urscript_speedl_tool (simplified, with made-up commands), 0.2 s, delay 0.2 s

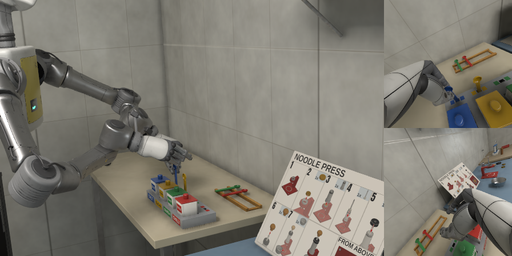R -54 411 1491, 60 53 60, 70 0 -71, 24, tips 14 22 134, 16 79 135, 7 47 80, -11 43 71. L -89 510 1670, 12 98 -15, -88 3 -47, 0, tips 17 -41 134, 18 -58 136, 7 -49 68, -11 -47 60. Base. Camera 612, -1 21 98, 100 6 0

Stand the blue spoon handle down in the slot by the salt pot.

right: speedl(in_tool([0.000, 0.000, 0.000, 0.00, 0.00, 0.00]), a=5)
right: rq_move(196)
right: set_thumb([0.000, 0.000, 0.000])
right: set_index([0.000, 0.000, 0.000])
right: set_middle([0.000, 0.000, 0.000])
right: set_ring([0.000, 0.000, 0.000])
left: speedl(in_tool([-0.001, -0.003, 0.022, 0.08, 0.01, 0.01]), a=5)
left: rq_move(255)
left: set_thumb([0.000, 0.000, 0.000])
left: set_index([0.000, 0.000, 0.000])
left: set_middle([0.000, 0.000, 0.000])
left: set_ring([0.000, 0.000, 0.000])
set_base([0.000, 0.000, 0.00])
